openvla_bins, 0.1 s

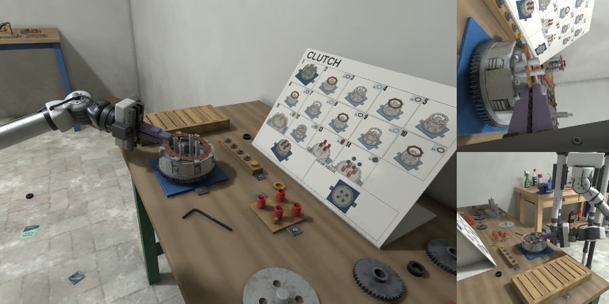R -146 -31 648, 93 34 -11, 23 -81 -53, 2. Base. Camera 392, 5 -86 -51

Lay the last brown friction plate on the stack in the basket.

128 128 128 128 128 128 0 128 128 128
